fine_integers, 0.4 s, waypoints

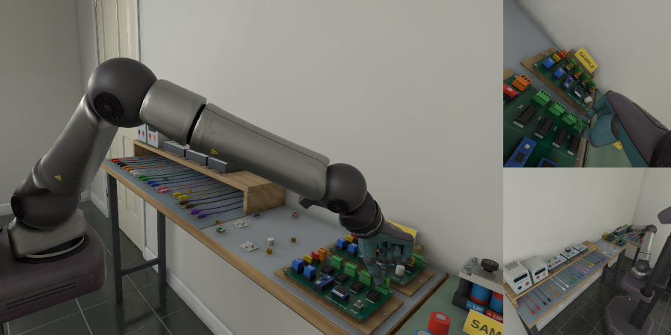R 516 -509 45, 10 -21 -97, 99 -4 11, 0, tips 15 36 124, 16 57 126, 7 45 63, -10 42 56, -22 41 51. Base. Camera -24 -720 375, 65 72 -24, 75 -66 6
51616,-50854,4518,21133,20105,-1004,34,1453,3576,12384,1641,5703,12585,657,4518,6283,-1037,4168,5639,-2181,4149,5128,0,0,0

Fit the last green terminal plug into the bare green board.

51561,-51013,4199,21826,21121,228,0,1965,6473,11085,2175,2647,10990,655,4525,6276,-1025,4360,5546,-2109,4064,5193,-10,72,1
